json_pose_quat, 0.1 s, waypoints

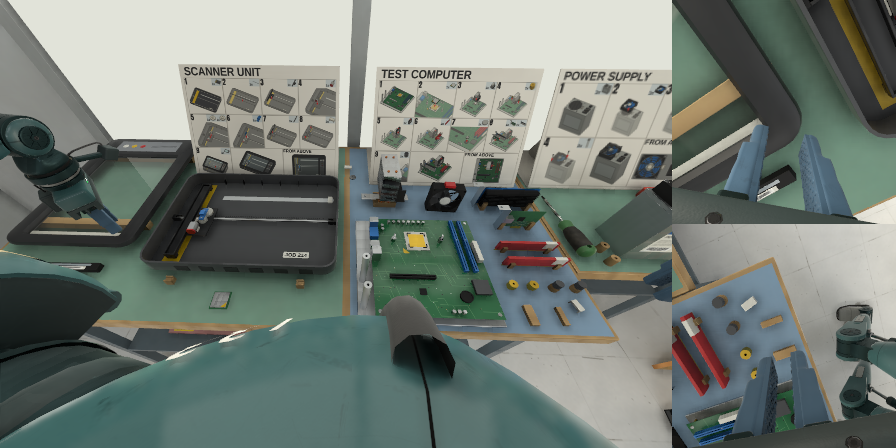R 358 -378 182, 0 0 -100, -100 -6 0, 13. L 326 579 79, 0 0 -100, -55 -83 0, 27. Base. Head 14 50. Camera 104 18 494, 62 15 -77, 24 -97 0
{"right": {"position": [0.358, -0.378, 0.182], "rotation": [0.002, 0.729, -0.684, 0.001], "gripper": 0.013}, "left": {"position": [0.326, 0.579, 0.079], "rotation": [0.002, 0.957, -0.290, 0.003], "gripper": 0.027}, "base": [0.000, 0.000, 0.000], "head": [0.243, 0.874]}

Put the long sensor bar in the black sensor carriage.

{"right": {"position": [0.358, -0.377, 0.182], "rotation": [0.004, 0.728, -0.685, 0.001]}, "left": {"position": [0.279, 0.637, 0.080], "rotation": [-0.001, 0.892, -0.451, 0.000]}, "base": [0.000, -0.001, 0.000], "head": [0.242, 0.871]}
